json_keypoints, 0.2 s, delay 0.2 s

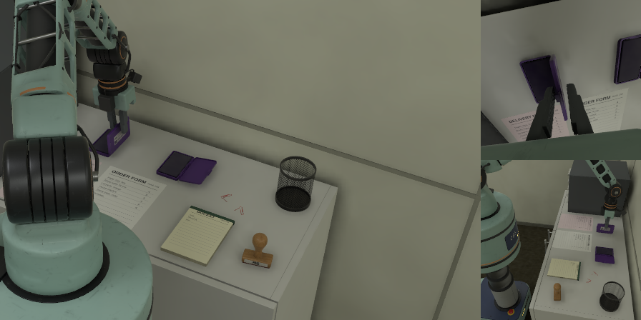R 621 219 43, 0 -13 -99, 0 -99 13, 18. Camera -724 -554 1191, 75 26 -62, 39 -92 9
{"arm": {"points": [621.4, 234.7, 161.7, 621.5, 238.0, 40.3, 621.4, 200.3, 45.2]}}

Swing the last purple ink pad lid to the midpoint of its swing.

{"arm": {"points": [621.2, 230.9, 192.3, 621.3, 237.0, 70.9, 621.2, 199.3, 75.0]}}
